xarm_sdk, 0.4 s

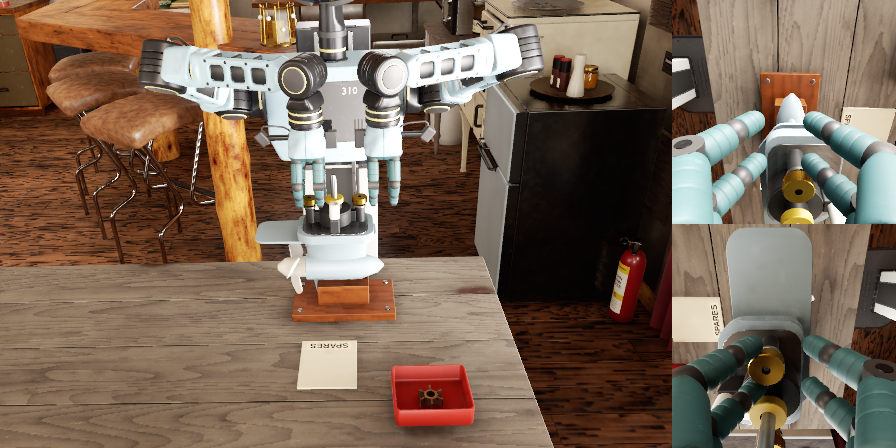R 445 -43 239, 0 0 -100, -100 1 0, 28, tips 19 -23 131, 19 22 131, -19 22 131, -19 -22 131. L 447 91 238, 0 0 -100, 100 -1 0, 27, tips 19 22 131, 19 -22 131, -19 -21 131, -19 22 131. Base. Camera 1439 32 714, -88 -3 -48, -1 100 -4
right.set_servo_cartesian([445.2, -43.1, 238.5, -179.9, -0.2, -90.5])
right.set_gripper_position(215)
right.move_thumb(18.6, -22.9, 131.4)
right.move_index(18.6, 21.5, 131.1)
right.move_middle(-18.6, 21.7, 131.1)
right.move_ring(-18.6, -21.9, 131.1)
left.set_servo_cartesian([447.1, 90.7, 238.4, 179.8, 0.0, 89.4])
left.set_gripper_position(207)
left.move_thumb(18.5, 21.5, 130.8)
left.move_index(18.6, -21.8, 131.1)
left.move_middle(-18.6, -21.5, 131.0)
left.move_ring(-18.6, 21.9, 131.2)
base.move(0.0, 0.0, 0.0)

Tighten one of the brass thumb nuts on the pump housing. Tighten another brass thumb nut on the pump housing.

right.set_servo_cartesian([444.5, -84.7, 238.1, -180.0, -0.2, -90.5])
right.set_gripper_position(209)
right.move_thumb(18.5, -22.0, 131.2)
right.move_index(18.6, 22.0, 131.2)
right.move_middle(-18.6, 22.1, 131.2)
right.move_ring(-18.6, -22.1, 131.4)
left.set_servo_cartesian([447.1, 48.2, 238.1, 180.4, -0.2, 89.3])
left.set_gripper_position(210)
left.move_thumb(18.5, 21.7, 130.9)
left.move_index(18.6, -22.2, 131.4)
left.move_middle(-18.6, -22.5, 131.4)
left.move_ring(-18.6, 22.0, 131.3)
base.move(0.2, 0.5, 0.0)
